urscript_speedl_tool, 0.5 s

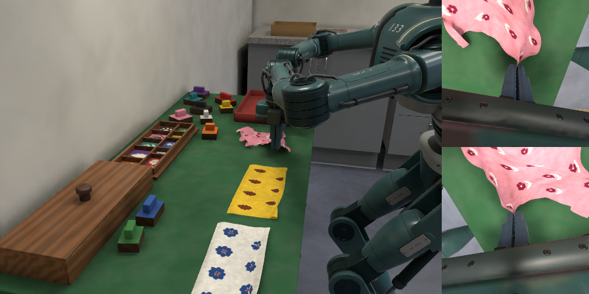R 193 455 1230, -7 98 -17, -92 0 38, 2. L 156 456 1077, 2 100 3, 92 0 -38, 2. Base. Camera 490, 0 40 92, 100 0 0

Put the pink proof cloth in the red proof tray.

speedl(in_tool([0.000, 0.024, -0.073, -0.04, -0.09, -0.08]), a=5) # right
rq_move(255) # right
speedl(in_tool([-0.014, -0.022, -0.072, 0.04, -0.01, -0.07]), a=5) # left
rq_move(252) # left
set_base([0.000, 0.000, 0.000])
